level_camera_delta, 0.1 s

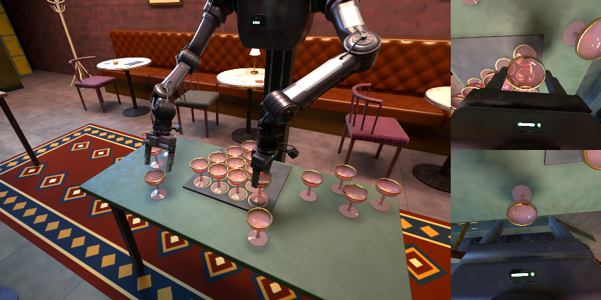R -272 518 725, -19 91 -36, 89 0 -47, 97. L 114 526 648, -8 99 6, -58 0 -82, 79. Base. Camera 1399, -1 53 85, 100 2 0

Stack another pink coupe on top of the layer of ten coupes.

R486507493500500501500 L500500501500500500492
